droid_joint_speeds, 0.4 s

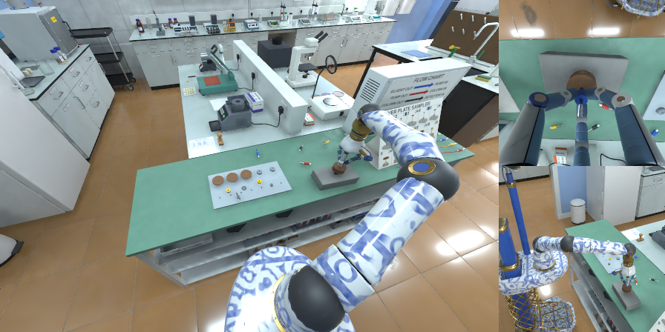R joints 64 60 62 68 -52 76 -78, 545 -338 135, 5 -3 -100, 34 94 -1, 14, tips 0 -15 145, 13 7 145, -14 8 145. Torso joints 508. Base. Camera 19 143 731, 67 -7 -74, -10 -99 0

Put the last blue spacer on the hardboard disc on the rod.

[0.01, 0.07, 0.02, 0.04, -0.08, -0.05, 0.04, 1.00, 0.000, 0.000, 0.000, 0.000, 0.000, 0.000, 0.000, 0.000, 0.000, 0.001, 0.000, 0.000, 0.000]
